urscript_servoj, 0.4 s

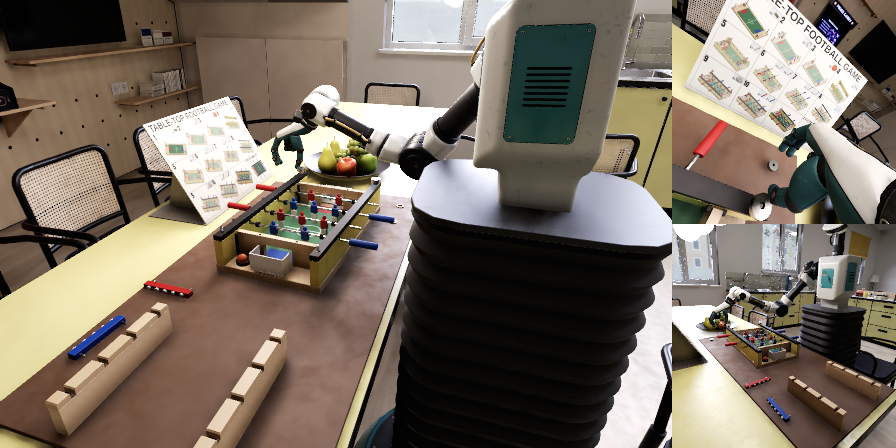R joints 31 19 85 12 -74 8, 597 -376 871, 5 -1 -100, 98 -18 5, 49, tips 15 18 124, 24 82 126, 7 82 125, -10 40 66, -21 40 59. Torso joints 335. Base. Camera 77 759 1286, 28 -85 -45, -95 -31 0
servoj([0.5326, 0.3310, 1.4887, 0.2161, -1.2904, 0.1403])
rq_move(124)
set_thumb([0.015, 0.018, 0.124])
set_index([0.024, 0.082, 0.126])
set_middle([0.007, 0.082, 0.125])
set_ring([-0.010, 0.040, 0.066])
set_little([-0.021, 0.040, 0.059])
set_torso([0.335])
set_base([0.000, 0.000, 0.0000])

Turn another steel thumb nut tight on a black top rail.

servoj([0.4612, 0.3464, 1.5952, 0.2304, -1.3238, 0.1652])
rq_move(105)
set_thumb([0.011, 0.011, 0.124])
